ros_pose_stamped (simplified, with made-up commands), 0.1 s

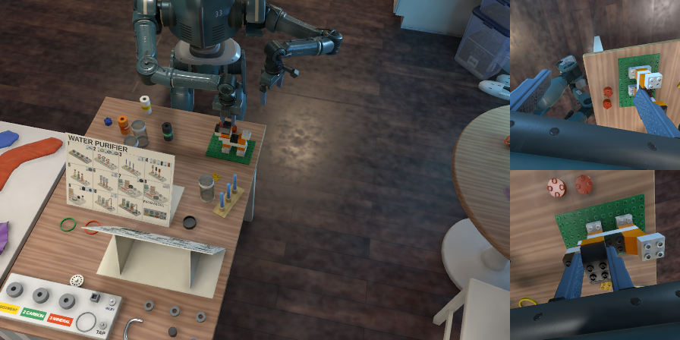R 422 107 150, 0 0 -100, 24 97 0, 31. L 347 277 243, 0 0 -100, 83 -56 0, 110. Base. Camera 1680 146 1567, -58 4 -81, 1 100 4
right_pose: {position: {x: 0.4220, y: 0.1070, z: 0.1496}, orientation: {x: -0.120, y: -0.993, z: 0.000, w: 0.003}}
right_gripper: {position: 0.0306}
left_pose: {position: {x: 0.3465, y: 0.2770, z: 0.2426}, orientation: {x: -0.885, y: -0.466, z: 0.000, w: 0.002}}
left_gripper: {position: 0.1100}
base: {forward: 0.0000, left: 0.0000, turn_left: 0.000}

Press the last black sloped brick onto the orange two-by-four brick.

right_pose: {position: {x: 0.4227, y: 0.1062, z: 0.1373}, orientation: {x: -0.121, y: -0.993, z: 0.001, w: 0.004}}
right_gripper: {position: 0.0002}
left_pose: {position: {x: 0.3472, y: 0.2773, z: 0.2421}, orientation: {x: -0.885, y: -0.466, z: 0.001, w: 0.002}}
base: {forward: 0.0000, left: -0.0001, turn_left: 0.000}
